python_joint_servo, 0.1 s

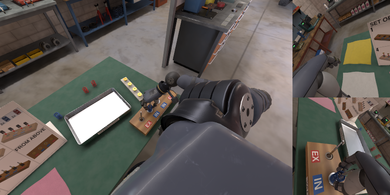R joints -42 52 21 121 81 -55 -51, 308 -341 71, 1 3 -100, 61 79 3, 24, tips 16 26 125, 24 64 126, 7 64 126, -10 43 56, -22 42 51. L joints 75 112 -68 119 73 -68 47, 370 560 341, 0 0 -100, -82 -57 0, 96, tips 15 12 123, 21 -106 124, 4 -106 125, -13 -107 122, -28 -104 102. Torso joints 823. Base. Head -50 55. Camera 96 -55 674, 37 -44 -82, -77 -64 0
right.servo_j([-0.730, 0.901, 0.362, 2.110, 1.420, -0.967, -0.882])
right.gripper.move(0.024)
right.move_thumb(0.016, 0.026, 0.125)
right.move_index(0.024, 0.064, 0.126)
right.move_middle(0.007, 0.064, 0.126)
right.move_ring(-0.010, 0.043, 0.056)
right.move_little(-0.022, 0.042, 0.051)
left.servo_j([1.317, 1.962, -1.189, 2.080, 1.269, -1.186, 0.823])
left.gripper.move(0.096)
left.move_thumb(0.015, 0.012, 0.123)
left.move_index(0.021, -0.106, 0.124)
left.move_middle(0.004, -0.106, 0.125)
left.move_ring(-0.013, -0.107, 0.122)
left.move_little(-0.028, -0.104, 0.102)
torso.move(0.823)
base.move(0.000, 0.000, 0.000)
head.move(-0.872, 0.959)

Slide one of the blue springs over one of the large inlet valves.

right.servo_j([-0.730, 0.901, 0.361, 2.109, 1.420, -0.967, -0.883])
right.gripper.move(0.030)
right.move_thumb(0.016, 0.022, 0.125)
right.move_index(0.024, 0.068, 0.125)
right.move_middle(0.007, 0.068, 0.126)
right.move_ring(-0.011, 0.042, 0.056)
right.move_little(-0.021, 0.042, 0.051)
